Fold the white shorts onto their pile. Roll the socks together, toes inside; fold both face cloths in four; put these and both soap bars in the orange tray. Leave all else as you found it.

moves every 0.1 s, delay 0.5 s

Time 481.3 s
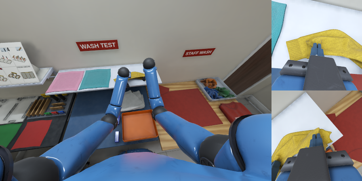C552 R530635403522581554592500462003e533634308 L474645403494576564600500509003e457635296 E494552

R490513507501494500500 L495503498
R491509506500495500500 L495503498
R493506504500497500500 L496502498
R496503502
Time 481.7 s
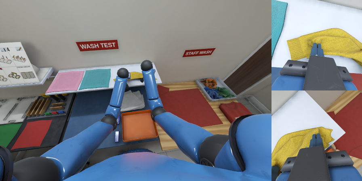C552 R529640403525581553591500458003e532635307 L473646402494576564600500509003e456636295 E494552

L499500500
hold
hold
hold
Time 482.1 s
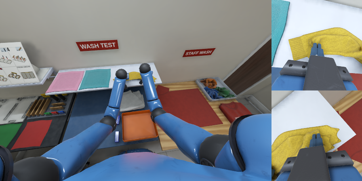C552 R524647407520581555594500465003e532636306 L470648401494576564600500509003e455637294 E494552

hold
R500500501
hold
hold
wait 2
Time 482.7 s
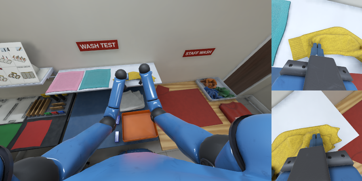C552 R523648407520581555594500466003e532636306 L469648401494576564600500509003e455638294 E494552

L500501500
hold
R500501500
hold
L500501500
R500500500500499500510 L500501500500500500510
R500500500500499500509 L500500500500500500509
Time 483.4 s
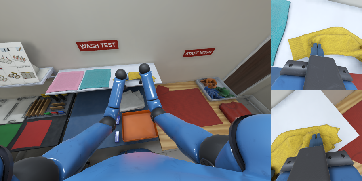C552 R523648407520581555594500466003e532636306 L469648401494576564600500509003e455638294 E494552

L500500500
hold
R500500500500500500497
hold
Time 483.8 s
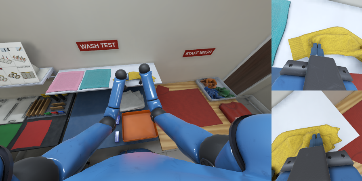C552 R523648408520581555594500466003e532636306 L469648401494576564600500509003e455638294 E494552

R501501500
hold
R500500500500500500509 L500499500500500500507
R501500500 L499500500
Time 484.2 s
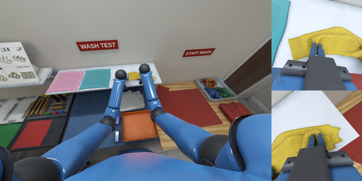C552 R523648407519581556594500467013e532636306 L469648401494576564600500509012e455638293 E494552

R502500499500500500516 L498500499500500500514
R503500499 L497500499
R503501499500500500513 L497500499500500500513
L498501499
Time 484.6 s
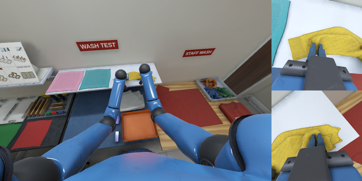C552 R523648408519581556594500467010e532636306 L469648401494576564600500509012e455638294 E494552

R502500499500501500507 L498501499500500500507
R503500499 L498501499
R503501500499500501508 L498501499500500500507
R503501500 L498501499
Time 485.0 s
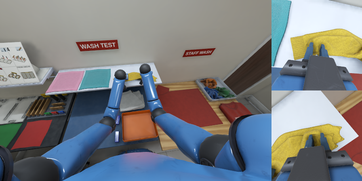C552 R524648407519581556594500467032e532636306 L468648401494576564600500509032e454638293 E494552

R503500499500500500500 L498501499
R503500499 L497501499
hold
R501501500
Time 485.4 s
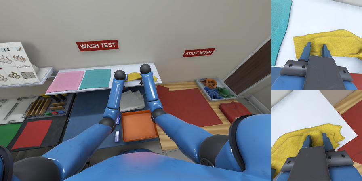C552 R525648407520581555594500467046e533636305 L467649401495576564600500509046e454638293 E494552

hold
hold
hold
hold
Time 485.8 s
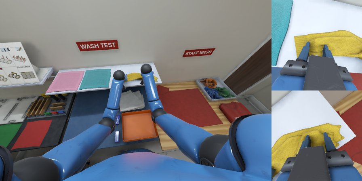C552 R526648407519581555594500467047e533637305 L466649400495576565600500509047e453639292 E494552

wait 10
R500502501
hold
hold
R501502500
hold
hold
R500503501500500500493
hold
R500502500
R501502500500500500504
R500503501
hold
R500502501499500500494
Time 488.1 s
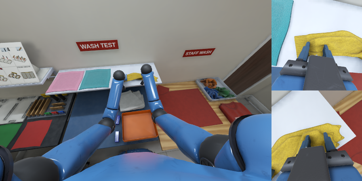C552 R526649407519581556594500467047e533637305 L466649400495576564600500509047e453639292 E494552

R500503501
R499503501500500501490
R497503501
R497503502500500500493
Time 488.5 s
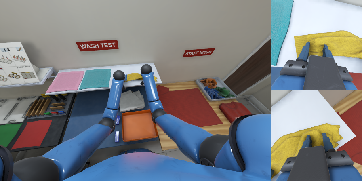C552 R526649407520581556594500467041e533637305 L466649400495576564600500509047e453639292 E494552

R497503502
R496503502499499501495
hold
R497503502500500500495
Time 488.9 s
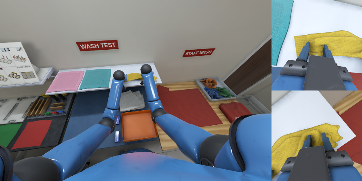C552 R526649407520581556594500467031e533637305 L466649400495576564600500509047e453639292 E494552

R497503502
R496503501500500501495
R496503501
R497503502499500500496
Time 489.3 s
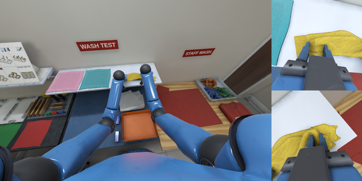C552 R525649407519581556594500467020e533636306 L466649400495576564600500509047e453639293 E494552

R497504502
R496504502
hold
R497504501
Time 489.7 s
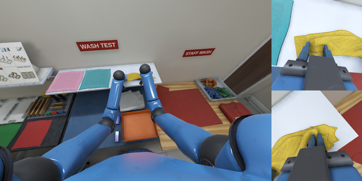C552 R524649408520581556594500466011e532636306 L466649400495576564600500509047e453639293 E494552

R496504501
R496503501
hold
R499504501
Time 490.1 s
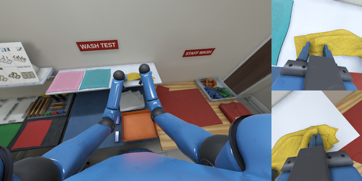C552 R523649408520581556594500466005e532636307 L466649400495576565600500509047e453639293 E494552

hold
hold
hold
hold
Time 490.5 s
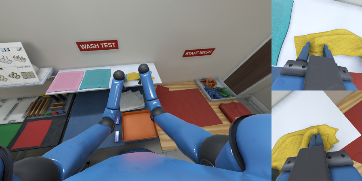C552 R522649408520581556594500466005e531635307 L466649400494576564600500509047e453639293 E494552

hold
R499503501 L499493501
R499502501 L500484500
R499499501 L501479498
R500496500500499500500 L502479495502501501503
R501491500500498500500 L507481491507504501500
R502485500501497500500 L514484485510506500500
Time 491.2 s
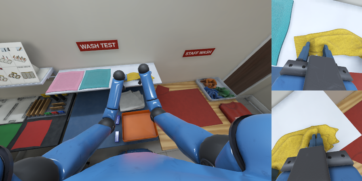C552 R522649408520581556594500466005e531635307 L466649400494576564600500509047e453639293 E494552

R503480500501497500500 L521487479512506500500
R504479499500498500500 L525490477513506500500
R504480499501498500500 L527493478513507500500
R504483500501498500500 L527495481512507500503
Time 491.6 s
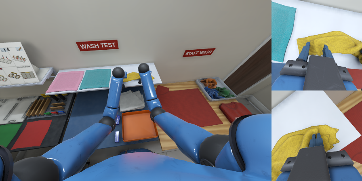C552 R522648408519581555595500467004e531635306 L467640398495574567600500507047e454638293 E494552

R504485501500498500500 L528498484512507499500
R504486501500498500500 L529500485512507498500
R504487500 L530501486511506498500
R504487499501499500500 L531502486511506498500
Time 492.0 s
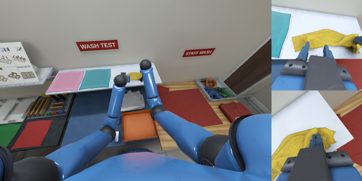C552 R523639408517580557596500471004e531633309 L476634389502561579600500497050e455645283 E494552

R505487499501498500500 L532504486512507498500
R505488500 L534505487512507497503
R505489500500499499500 L534507489511507498500
R505491500500499499500 L531508491509506498500
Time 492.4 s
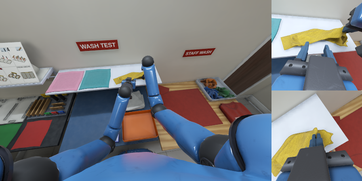C552 R525633408515580558597500474004e532632311 L489634382512545588599500487053e454650270 E494552

R504494500501499500500 L525507494507505499500
R502496500 L519505496506504499500
R501498500500499500500 L510503497
hold
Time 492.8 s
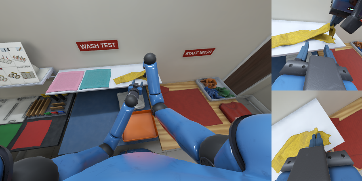C552 R527627408514580559597500476004e533630313 L504635376522528593597499477053e453653261 E494552

hold
hold
hold
L500500500
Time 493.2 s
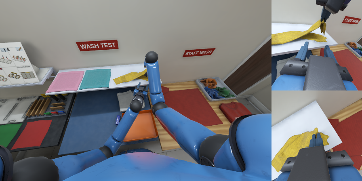C552 R528625408514579560597500477004e534630313 L514638373529518594596500470056e453654257 E494552

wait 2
R502500500 L499500496
R504500500499500500500 L497500491
R506501499 L495500486
R508503499499501501500 L493499482
